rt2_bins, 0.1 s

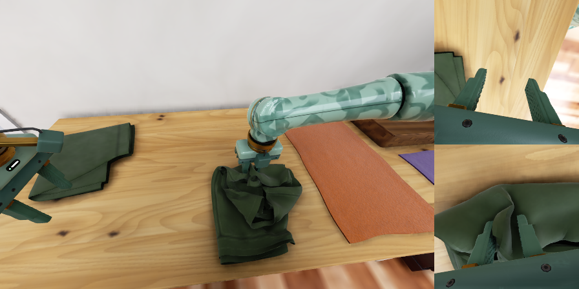R 479 -141 835, 5 2 -100, 7 -100 -1, 30. L 370 289 952, 0 1 -100, -100 3 0, 55. Base. Head -6 46. Camera 209 -8 1236, 69 -7 -72, -10 -100 0

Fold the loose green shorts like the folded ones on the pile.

0 128 128 128 128 129 128 172 128 128 128 128 128 128 127 128 128 128 128 128
